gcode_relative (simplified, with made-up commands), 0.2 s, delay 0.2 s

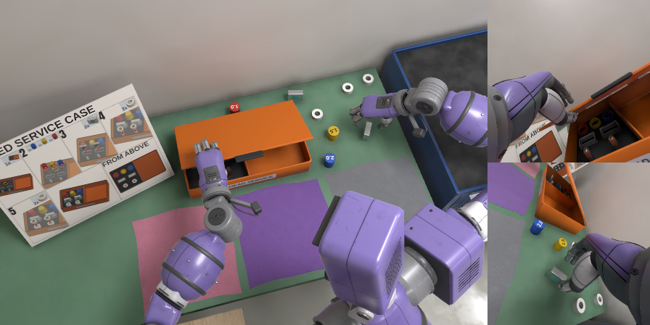R 433 -375 67, 9 -11 -99, 80 60 1, 46, tips 15 16 125, 24 77 126, 6 77 125, -10 40 66. L 594 39 162, 57 -27 -78, -70 33 -63, 21, tips 15 -29 125, 21 -65 126, 4 -65 125, -12 -65 121. Base. Camera 114 297 1300, 33 -25 -91, -64 -77 -3

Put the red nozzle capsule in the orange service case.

T1 G91 G1 X25.5 Y11.7 Z13.0 A0.7 B-0.7 C2.5 S45.9
T2 G91 G1 X0.0 Y0.0 Z0.0 A0.0 B0.0 C0.0 S18.3
